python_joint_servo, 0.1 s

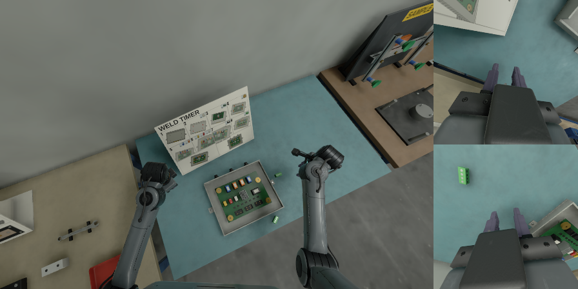R joints 0 7 7 97 41 -101 62, 405 -380 928, 0 0 -100, -95 32 0, 35. L joints -16 5 -10 117 8 -100 -44, 330 209 937, 0 0 -100, -73 -68 0, 32. Torso joints 606. Base. Camera 216 2 1714, 36 1 -93, 3 -100 0
right.servo_j([0.000, 0.123, 0.117, 1.697, 0.713, -1.760, 1.076])
right.gripper.move(0.035)
left.servo_j([-0.288, 0.080, -0.177, 2.035, 0.136, -1.739, -0.767])
left.gripper.move(0.032)
torso.move(0.606)
base.move(0.000, 0.000, 0.000)

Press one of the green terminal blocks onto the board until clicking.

right.servo_j([0.080, 0.136, 0.188, 1.594, 0.741, -1.748, 1.112])
